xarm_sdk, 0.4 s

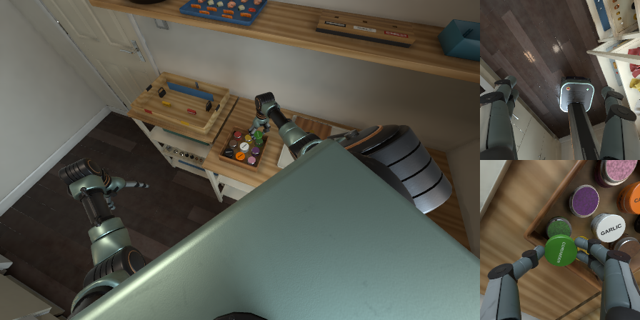R 510 -455 948, 1 1 -100, 21 98 1, 46, tips 0 -32 145, 12 30 146, -12 33 146. L 545 237 1006, 0 0 -100, 0 -100 0, 126, tips 0 75 145, 12 -74 147, -12 -74 147. Base. Camera 109 -38 1684, 39 -28 -88, -58 -82 0
right.set_servo_cartesian([509.9, -454.7, 948.3, 179.4, 0.2, 167.8])
right.set_gripper_position(311)
right.move_thumb(0.0, -31.8, 144.8)
right.move_index(11.5, 30.0, 146.3)
right.move_middle(-11.5, 32.8, 146.1)
left.set_servo_cartesian([545.0, 237.5, 1005.9, -179.9, 0.1, 0.0])
left.set_gripper_position(850)
left.move_thumb(0.0, 75.1, 145.4)
left.move_index(11.5, -74.1, 146.5)
left.move_middle(-11.5, -74.1, 146.5)
base.move(0.0, 0.0, 0.0)

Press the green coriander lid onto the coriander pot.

right.set_servo_cartesian([500.3, -454.5, 943.0, 179.3, 0.1, 168.0])
right.set_gripper_position(213)
right.move_thumb(0.0, -26.6, 143.6)
right.move_index(11.5, 26.9, 145.9)
right.move_middle(-11.5, 27.1, 145.2)
left.set_servo_cartesian([544.2, 237.2, 1006.4, -179.9, 0.1, 0.0])
base.move(0.1, 0.0, 0.0)
